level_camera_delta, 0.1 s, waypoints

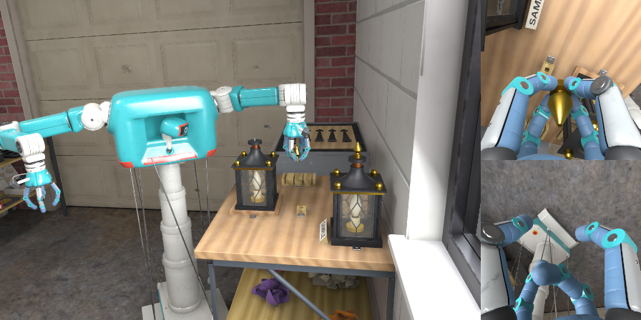R -708 501 1215, 1 100 -1, -36 1 93, 15, tips 0 -46 123, 30 0 123, 0 -17 79, -29 0 123. L 171 391 1248, 1 100 0, -55 1 -83, 15, tips 0 13 122, 14 0 123, 0 -15 123, -14 0 123. Base. Camera 645, -2 30 95, 100 6 0

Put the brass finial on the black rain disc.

R499500501499500500499t500500499i500500500m500500500r500500500 L482483523500473501486t500479487i471500479m500530479r529500479 B500500500
